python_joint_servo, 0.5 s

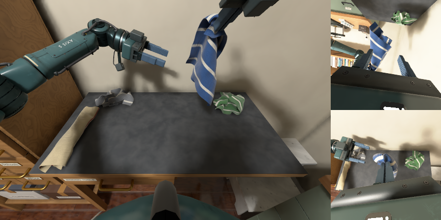R joints 113 42 -68 109 83 -93 53, 481 -129 1229, 68 18 -71, 27 -96 1, 2. L joints 88 28 -75 63 -34 68 -71, 564 9 1120, -11 -94 -32, 99 -13 4, 70. Torso joints 356. Base. Head 0 42. Camera 113 0 1290, 74 0 -67, 0 -100 0
right.servo_j([1.970, 0.725, -1.191, 1.906, 1.440, -1.619, 0.919])
right.gripper.move(0.002)
left.servo_j([1.538, 0.482, -1.305, 1.107, -0.597, 1.191, -1.233])
left.gripper.move(0.070)
torso.move(0.356)
base.move(0.000, 0.000, 0.000)
head.move(0.001, 0.735)

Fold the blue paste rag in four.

right.gripper.move(0.003)
left.servo_j([1.460, 0.501, -1.258, 1.210, -0.560, 0.977, -1.186])
